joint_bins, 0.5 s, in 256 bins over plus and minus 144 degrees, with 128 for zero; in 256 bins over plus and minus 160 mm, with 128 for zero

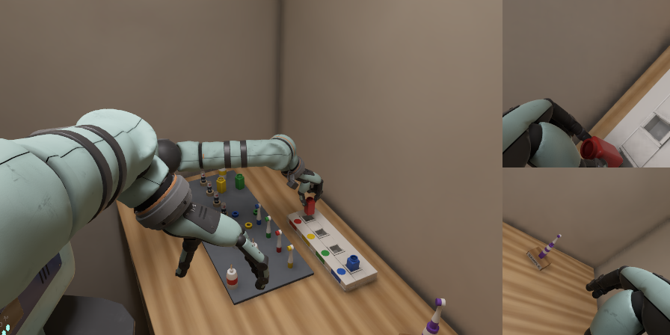R joints 135 39 -89 121 -116 93 -98, 342 34 1205, 0 0 -100, 100 0 0, 81, tips 13 -10 103, 18 89 104, 3 90 105. L joints 15 58 -2 72 61 -66 43, 483 600 892, 0 -1 -100, -87 -50 1, 10, tips 13 -23 104, 13 -54 105, 6 -37 53. Torso joints 314. Base. Camera 423 -310 1586, -9 84 -54, 99 10 -2

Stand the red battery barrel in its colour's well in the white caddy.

128 128 128 128 128 128 128 255 128 128 128 128 128 128 128 128 128 128 127 128 127 127 129 128 0 128 128 128 128 128 128 128 128 128 128 128 128 128
